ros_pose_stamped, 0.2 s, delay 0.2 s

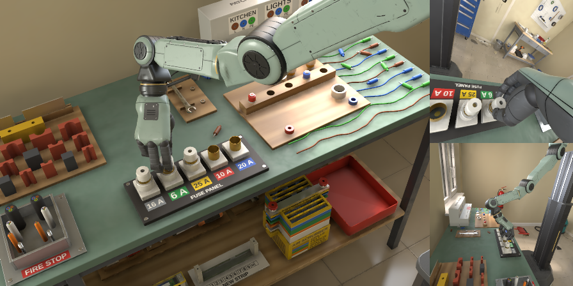R 524 304 91, 0 0 -100, -83 55 0, 26, tips 21 34 148, 31 78 150, 8 79 149, -13 52 67. Base. Camera -283 536 975, 64 -29 -71, -47 -88 -6
pose: {position: {x: 0.5236, y: 0.3040, z: 0.0913}, orientation: {x: 0.472, y: -0.881, z: 0.001, w: 0.002}}
gripper: {position: 0.0256}
thumb: {thumb_x: 0.0207, thumb_y: 0.0339, thumb_z: 0.1483}
index: {index_x: 0.0309, index_y: 0.0783, index_z: 0.1495}
middle: {middle_x: 0.0083, middle_y: 0.0788, middle_z: 0.1489}
ring: {ring_x: -0.0135, ring_y: 0.0520, ring_z: 0.0670}
base: {forward: 0.0000, left: 0.0000, turn_left: 0.000}

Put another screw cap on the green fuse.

pose: {position: {x: 0.5231, y: 0.3040, z: 0.0893}, orientation: {x: 0.272, y: -0.962, z: 0.000, w: 0.000}}
gripper: {position: 0.0110}
thumb: {thumb_x: 0.0225, thumb_y: 0.0470, thumb_z: 0.1451}
index: {index_x: 0.0297, index_y: 0.0718, index_z: 0.1480}
middle: {middle_x: 0.0080, middle_y: 0.0728, middle_z: 0.1471}
ring: {ring_x: -0.0134, ring_y: 0.0521, ring_z: 0.0669}
